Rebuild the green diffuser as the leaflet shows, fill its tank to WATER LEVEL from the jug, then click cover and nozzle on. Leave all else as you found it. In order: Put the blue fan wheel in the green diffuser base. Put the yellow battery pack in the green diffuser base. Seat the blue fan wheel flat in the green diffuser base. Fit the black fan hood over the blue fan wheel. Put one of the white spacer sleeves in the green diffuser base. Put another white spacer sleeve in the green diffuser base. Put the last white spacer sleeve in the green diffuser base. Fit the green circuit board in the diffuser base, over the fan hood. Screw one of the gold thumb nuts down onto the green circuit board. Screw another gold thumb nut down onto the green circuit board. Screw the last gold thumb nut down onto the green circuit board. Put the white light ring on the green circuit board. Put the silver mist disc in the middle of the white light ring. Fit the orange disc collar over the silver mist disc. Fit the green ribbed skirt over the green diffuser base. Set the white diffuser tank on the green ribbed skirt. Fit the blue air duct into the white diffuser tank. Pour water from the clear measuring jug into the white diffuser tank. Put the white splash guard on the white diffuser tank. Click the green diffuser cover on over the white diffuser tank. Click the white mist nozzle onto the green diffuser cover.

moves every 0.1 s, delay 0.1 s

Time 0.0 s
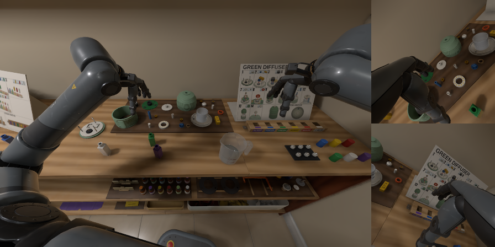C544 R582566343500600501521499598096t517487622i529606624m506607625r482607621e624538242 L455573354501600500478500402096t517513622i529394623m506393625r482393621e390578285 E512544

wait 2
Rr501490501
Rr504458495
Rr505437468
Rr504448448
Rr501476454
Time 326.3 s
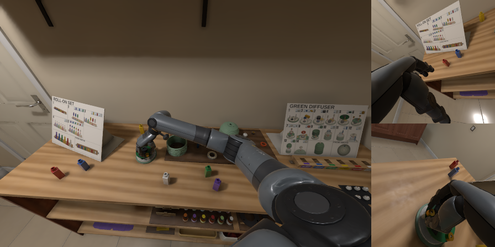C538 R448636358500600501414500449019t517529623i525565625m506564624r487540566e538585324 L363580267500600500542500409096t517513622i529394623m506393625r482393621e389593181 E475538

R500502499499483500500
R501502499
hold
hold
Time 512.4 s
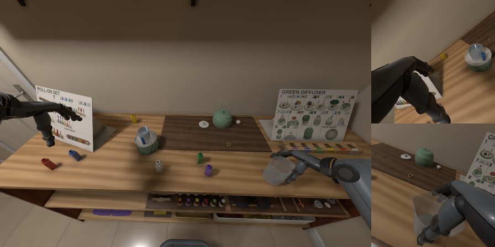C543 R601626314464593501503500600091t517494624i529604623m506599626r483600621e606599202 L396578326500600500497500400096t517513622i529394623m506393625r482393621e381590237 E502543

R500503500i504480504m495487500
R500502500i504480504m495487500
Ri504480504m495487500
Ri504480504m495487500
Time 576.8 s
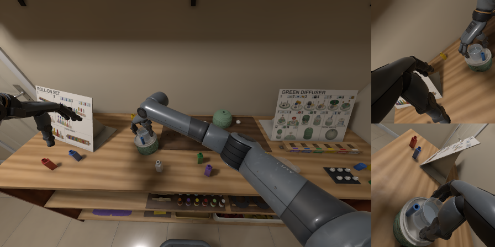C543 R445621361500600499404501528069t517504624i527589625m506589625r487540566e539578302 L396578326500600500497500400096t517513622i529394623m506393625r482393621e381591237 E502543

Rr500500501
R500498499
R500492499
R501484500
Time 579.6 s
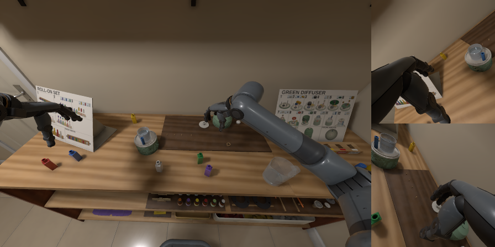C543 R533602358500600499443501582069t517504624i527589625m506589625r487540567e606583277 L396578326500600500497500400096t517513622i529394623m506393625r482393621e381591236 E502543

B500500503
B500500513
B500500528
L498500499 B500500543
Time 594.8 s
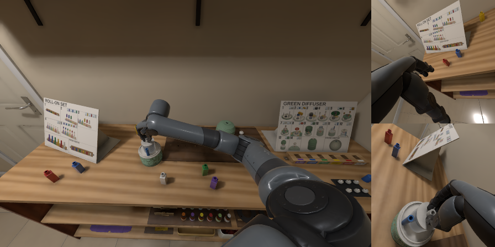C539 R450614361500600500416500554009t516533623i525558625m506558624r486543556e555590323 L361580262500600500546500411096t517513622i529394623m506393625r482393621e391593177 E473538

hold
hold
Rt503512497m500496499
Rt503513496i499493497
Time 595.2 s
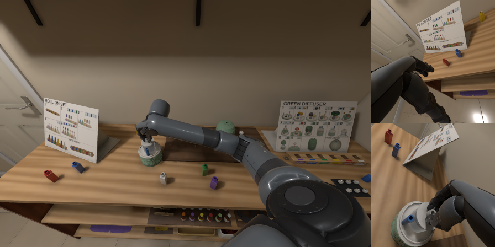C539 R450614361500600500416500554009t516533624i525558625m506558624r486543556e555590323 L361580262500600500546500411096t517513622i529394623m506393625r482393621e391593177 E473538

Rt503515496i499492497m500495498
hold
hold
Rt503514496
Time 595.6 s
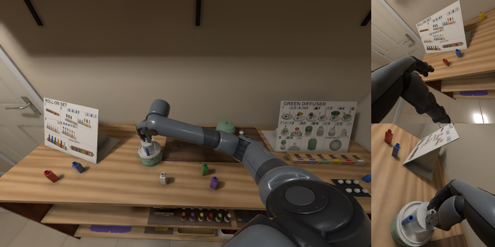C539 R450614361500600500416500554009t517533624i525558625m506558624r486543556e555590323 L361580262500600500546500411096t517513622i529394623m506393625r482393621e391593177 E473538

R500501500
Rt502512496i499493498
Rt501505499i500497499m500498499
Rt500499500i500501500m500501500
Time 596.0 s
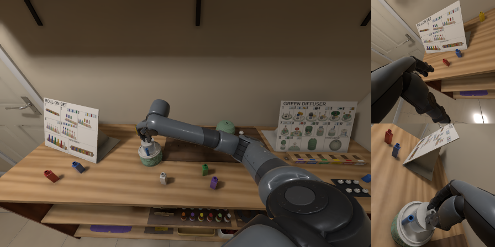C539 R450614361500600500416500554009t517533624i525559625m506558624r486543556e555590323 L361580262500600500546500411096t517513622i529394623m506393625r482393621e391593177 E473538

Rt500499500m500501500
Rt500498500i500502500m500502500
Rt500498500i500502500m500502500
Rt500496500i500505500m500505500
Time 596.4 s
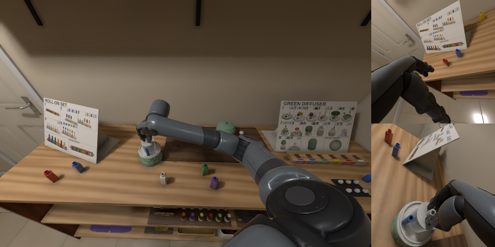C539 R450614361500600500416500554013t516531624i525560625m506560624r486543556e555590323 L361580262500600500546500411096t517513622i529394623m506393625r482393621e391592177 E473538

Rt500491499i501512499m500510500r500499504
Rt500487499i502517499m500514500r500499505
Rt500484499i502522498m500517500r500499505
R500499500t500483500i502517500m500518500r500499505
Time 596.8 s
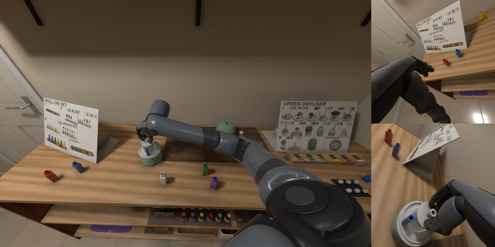C539 R450614361500600500416500554042t516518623i526578624m506575624r487542561e555590323 L361580262500600500546500411096t517513622i529394623m506393625r482393621e391592177 E473538

Rt500483500i501515500m500518500r500499505
Rt500482500i501512501m500518500r500499504
Rt501483499i501512501m500518500
Rt501485498i501511500m500515500
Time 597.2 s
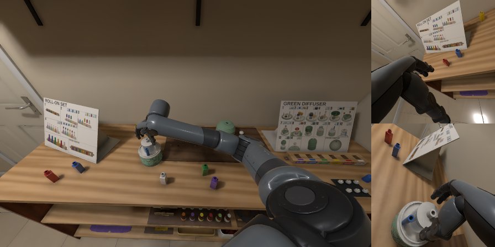C539 R450614361500600500416500554080t516499623i528595625m506595625r487541566e555590323 L361580262500600500546500411096t517513622i529394623m506393625r482393621e391593177 E473538

hold
Ri501505499
hold
hold
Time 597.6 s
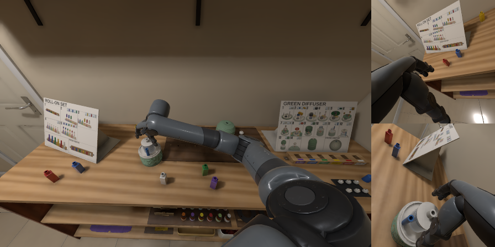C539 R450614361500600500416500554096t517487622i529605624m506607625r487541566e555590323 L361580262500600500546500411096t517513622i529394623m506393625r482393621e391592177 E473538

hold
hold
hold
hold
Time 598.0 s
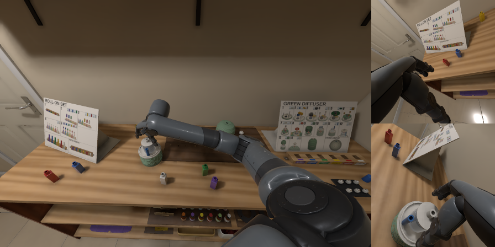C539 R450614361500600500416500554096t517487622i529605624m506607625r487541566e555590323 L361580262500600500546500411096t517513622i529394623m506393625r482393621e391593177 E473538

hold
hold
hold
R500499500
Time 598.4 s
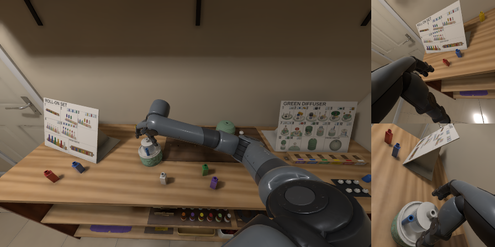C539 R450614361500600500416500554096t517487622i529605624m506607625r487541566e555590323 L361580262500600500546500411096t517513622i529394623m506393625r482393621e391593177 E473538

R500493500
R501486500
R514487505
R530492512
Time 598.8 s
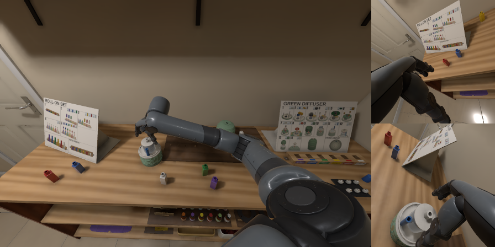C539 R453610362500600500416500554096t517487622i529605624m506607625r487541566e557588323 L361580262500600500546500411096t517513622i529394623m506393625r482393621e392592177 E473538

R541496517
R547498519
R549499519
R548500519
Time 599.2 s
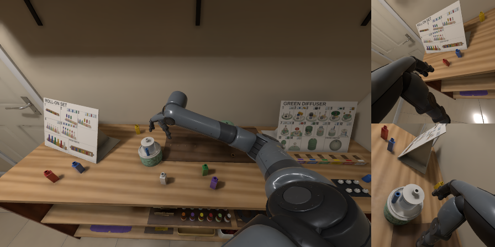C539 R472609370500600500416500554096t517487622i529605624m506607625r487541566e571586320 L361580262500600500546500411096t517513622i529394623m506393625r482393621e391593177 E473538

R547500519
R548500520
R549500520
R549500520
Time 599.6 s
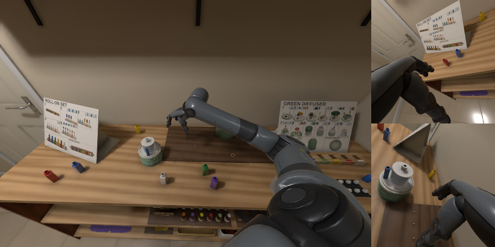C539 R494609379500600500416500554096t517487622i529605624m506607625r487541566e585582314 L361580262500600500546500411096t517513622i529394623m506393625r482393621e391593177 E473538

R549499520
R548499519
R547500519
R548500519
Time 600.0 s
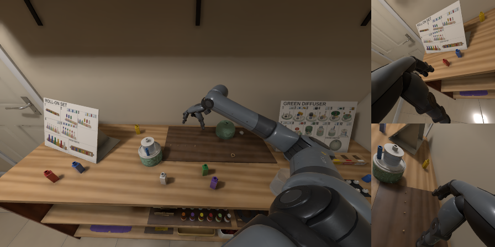C539 R513609386500600500416500554096t517487622i529605624m506607625r487541566e592579310 L361580262500600500546500411096t517513622i529394623m506393625r482393621e391593177 E473538

R549500520
R549500520
R549500520
R548501519
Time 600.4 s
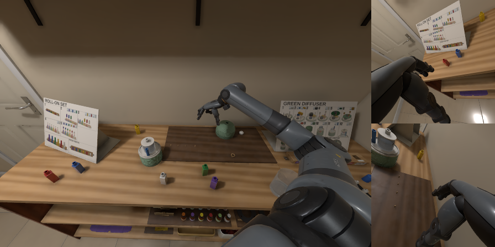C539 R537609396500600500416500554096t517487622i529605624m506607625r487541566e597575306 L361580262500600500546500411096t517513622i529394623m506393625r482393621e391593177 E473538

R547503519e501494501
R548505520e499493503
R546510518
R542516516500500500500
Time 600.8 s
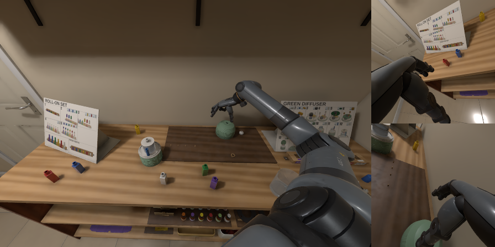C539 R558612404500600500416500554096t517487622i529605624m506607625r487541566e597573307 L361580262500600500546500411096t517513622i529394623m506393625r482393621e391593177 E473538

R530519512
R517521507
R507514503
R502505501
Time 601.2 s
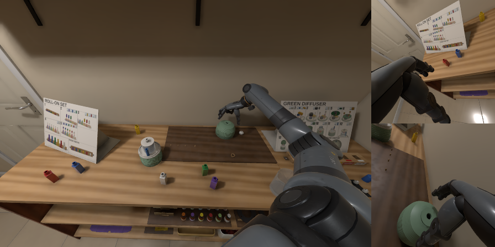C539 R567620408500600499416500554096t517487622i529605624m506607625r487541566e594575309 L361580262500600500546500411096t517513622i529394623m506393625r482393621e391593177 E473538

R500500500
hold
hold
hold
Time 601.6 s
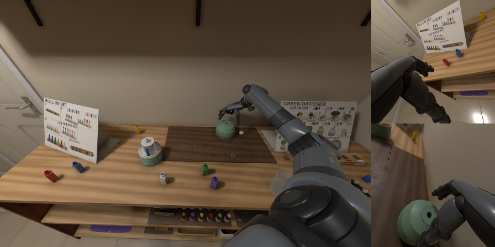C539 R567620408500600500416500554096t517487622i529605624m506607625r487541566e594575309 L361580262500600500546500411096t517513622i529394623m506393625r482393621e391593177 E473538

hold
hold
Rt500499500i500504499
Rt500493497i501510495m500505497r500500507
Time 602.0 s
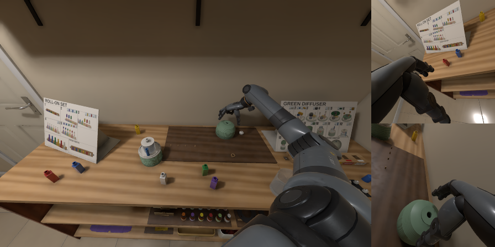C539 R567620408500600500416500554096t517487622i529605624m506607625r487541566e594575309 L361580262500600500546500411096t517513622i529394623m506393625r482393621e391593177 E473538

Rt500486493i502521488m500512493r500512532
Rt500481488i502518488m500520487r496552547
Rt500484489i502515488m500515489r493580532
Rt500489491i501507492m500510491r493577505
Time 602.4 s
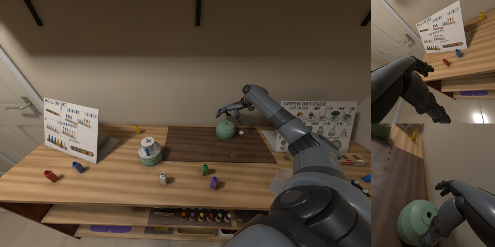C539 R567620408500600500416500554096t517468611i531626611m506625613r484585615e594575309 L361580262500600500546500411096t517513622i529394623m506393625r482393621e391593177 E473538

Rm500506494
Rr498517491
Rt500500499i500500501m500501499r500504497
R500504500t500501500i500499501
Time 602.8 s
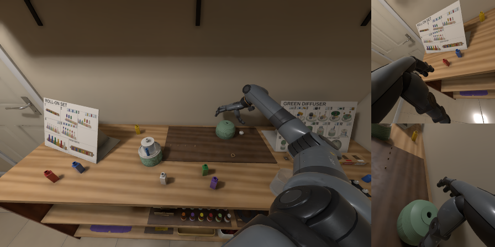C539 R567620408500600500416500554096t517463606i532630606m506631608r480630604e594575309 L361580262500600500546500411096t517513622i529394623m506393625r482393621e391593177 E473538

R500509500
R500516499
R501523499
R501527500
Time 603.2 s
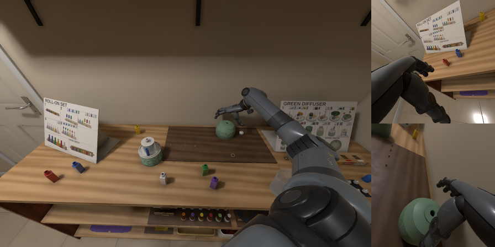C539 R568627408500600500416500554096t517465607i532628607m506630608r480630604e593578309 L361580262500600500546500411096t517513622i529394623m506393625r482393621e391593177 E473538

R500527500
R500523500
R500518500
R500511500
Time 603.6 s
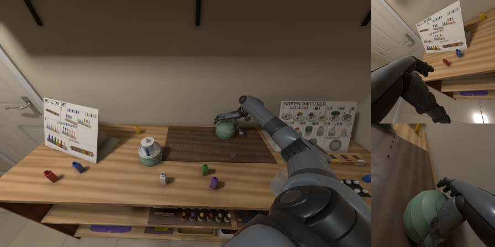C539 R568636408500600499416500554096t517465607i532628607m506630608r480630604e591581309 L361580262500600500546500411096t517513622i529394623m506393625r482393621e391593177 E473538

hold
hold
Rt500501500
Rt500505505i499496504m500496504r501495504
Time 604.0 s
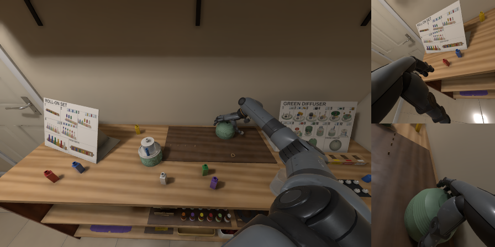C539 R567638408500600500416500554096t517465607i532628607m506630608r480630604e590583309 L361580262500600500546500411096t517513622i529394623m506393625r482393621e391593177 E473538

hold
Rt500504505i499495504m500495504r500496504
Rt500505504i499494504m500495504r500496504
Ri499494504m500495504r500496504
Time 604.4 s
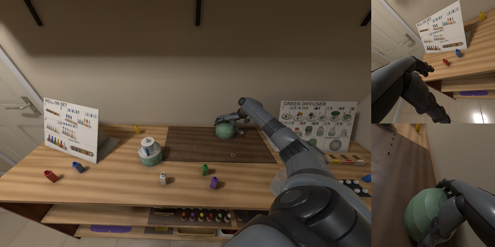C539 R567638408500600500416500554096t517471614i531623612m506624613r480625609e590583309 L361580262500600500546500411096t517513622i529394623m506393625r482393621e391593177 E473538

Rt500504503m500495504r501495504
Rt500502501i500497503m500497502r501494504
Ri500497503m500501500r501494504
Rt499501500i500496503m500502499r501494504
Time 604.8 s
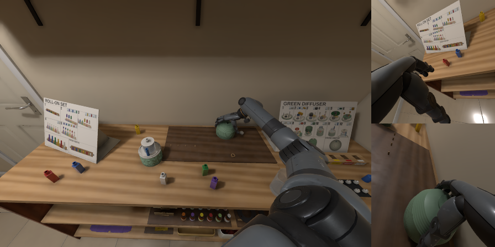C539 R567638408500600500416500554096t517474616i530618616m506621616r481618615e590583309 L361580262500600500546500411096t517513622i529394623m506393625r482393621e391593177 E473538

Ri499494504r501495503
Rt500501500i500499500r501495503
Rt500503500m500500499r501495503
Rt500504502i500501499r500495503
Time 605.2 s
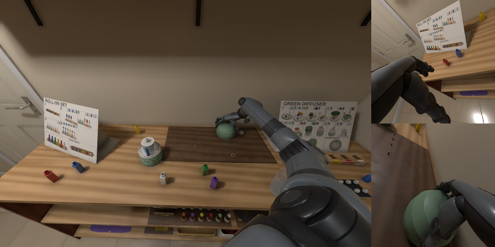C539 R567638408500600500416500554096t517476616i530615618m506623615r481612618e590582309 L361580262500600500546500411096t517513622i529394623m506393625r482393621e391593177 E473538

Rt500505503r500499500
Rt500504502i500501500r500501499
Rt500499499
Rt500502501i500496502m500498501r500503498
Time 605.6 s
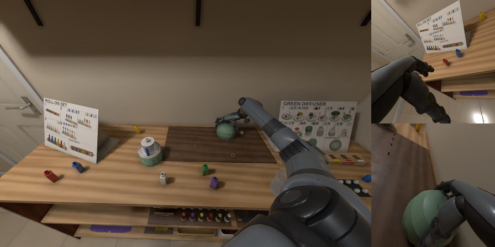C539 R567638408500600500416500554096t517480618i530616618m506622615r482611619e590582309 L361580262500600500546500411096t517513622i529394623m506393625r482393621e391593177 E473538

Rt500509503i499491503m500496502r500501499
Rt500516505i499488504m500494502r500498501
Rr500499501
Rt500515503i499489504m500495502r500499501
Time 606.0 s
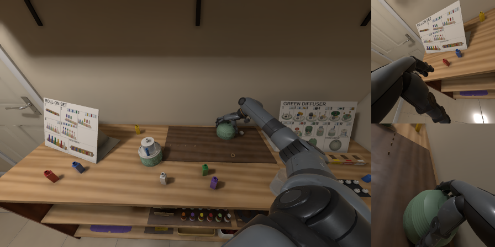C539 R567638408500600500416500554096t517484620i530612619m506617616r482612618e590582309 L361580262500600500546500411096t517513622i529394623m506393625r482393621e391593177 E473538

Rr500498501
Rr500497501
Rr500497501
Rt502514504
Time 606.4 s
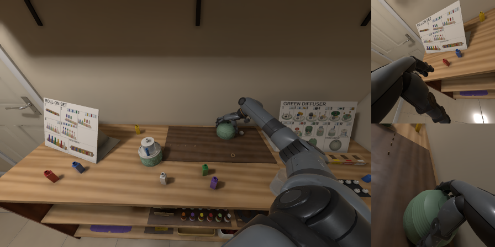C539 R567638408500600500416500554096t516484619i530612619m506617617r482611619e590583309 L361580262500600500546500411096t517513622i529394623m506393625r482393621e391593177 E473538

hold
R500496500
R500488500
R499475500t501516504i499489504m500498501
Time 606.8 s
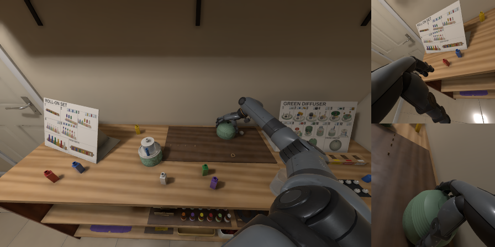C539 R567637408500600500416500554096t517484619i530612620m506616617r482610619e590582309 L361580262500600500546500411096t517513622i529394623m506393625r482393621e391593177 E473538

R498464498
R495455497
R490451496e510480498
R484450494
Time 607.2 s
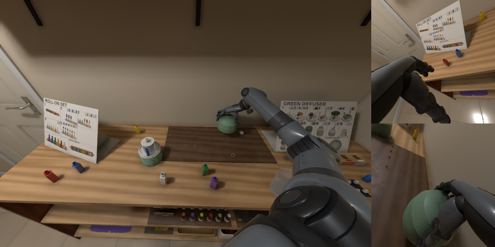C539 R566620407500600500416500554096t517484619i530612620m506616618r482611619e594577308 L361580262500600500546500411096t517513622i529394623m506393625r482393621e391593177 E473538

R478454491
R470461488
R463467485
R459476483
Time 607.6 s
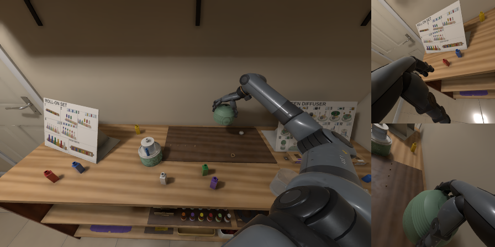C539 R552600402500600500416500555096t517484619i530612620m506616618r482611619e598569307 L361580262500600500546500411096t517513622i529394623m506393625r482393621e391593177 E473538

R456484482
R453491481
R452496480
R451499480e495501505
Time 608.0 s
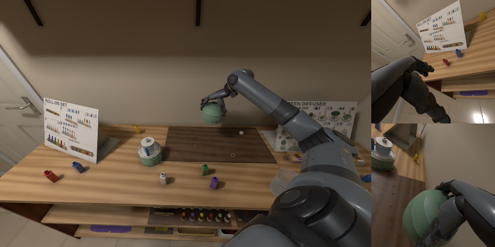C539 R532595394500600500416500555096t517484619i530612620m506616618r482611619e597569308 L361580262500600500546500411096t517513622i529394623m506393625r482393621e391593177 E473538

R451500480
R452500480
R452500480
R452499480
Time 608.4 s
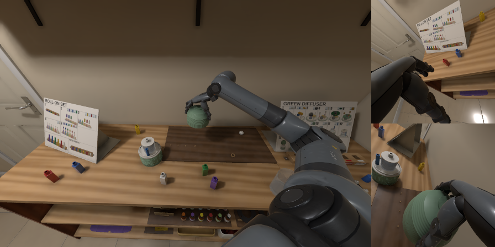C539 R513595386500600500416500555096t517484619i530612620m506616618r482611619e594570311 L361580262500600500546500411096t517513622i529394623m506393625r482393621e391593177 E473538

R452500480
R453500480
R452500480
R451499480
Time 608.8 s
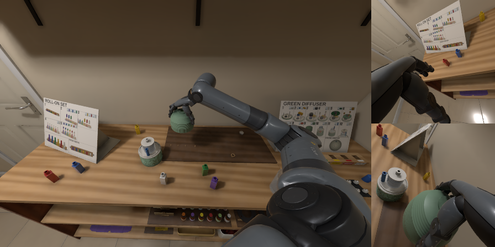C539 R489595376500600500416500555096t517484619i530612620m506616618r482611619e582575318 L361580262500600500546500411096t517513622i529394623m506393625r482393621e391593177 E473538

R452500480500500500500
R452500480
R452501480
R453502480
